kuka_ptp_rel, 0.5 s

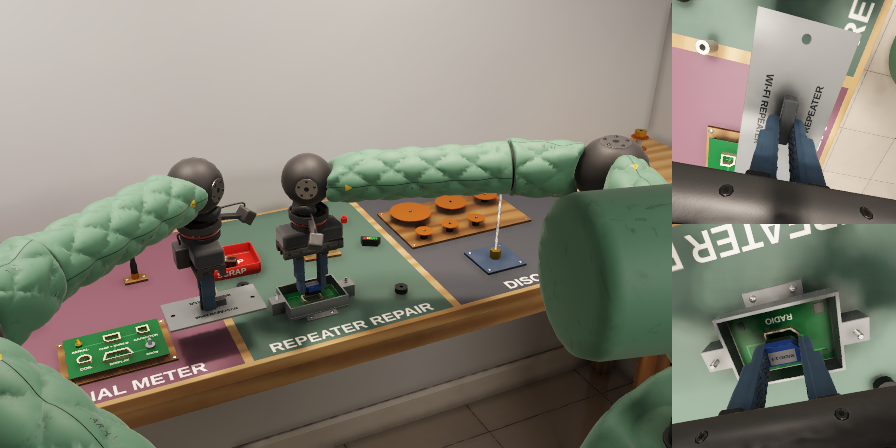R joints 95 45 -96 95 -87 87 67, 837 -243 822, 0 0 -100, 30 96 0, 29. L joints 102 19 -101 84 -78 84 136, 855 -40 867, 0 0 -100, -96 29 0, 11. Torso joints 473. Camera -88 461 1560, 68 -56 -47, -64 -76 -2

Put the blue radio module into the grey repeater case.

R: PTP_REL {A1 -0.43, A2 0.02, A3 -0.11, A4 -0.02, A5 -0.33, A6 -0.38, A7 -0.03}
R: GRIP(0.3)
L: PTP_REL {A1 -0.02, A2 -0.02, A3 0.00, A4 -0.05, A5 0.01, A6 0.01, A7 -0.03}
L: GRIP(0.0)
